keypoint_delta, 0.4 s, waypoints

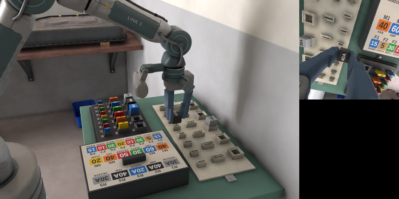R 72 444 737, 0 100 0, -96 0 -28, 29. Base. Camera 1336, 0 46 89, 100 0 0

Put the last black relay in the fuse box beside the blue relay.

R411500550470500492526500508 B500500500
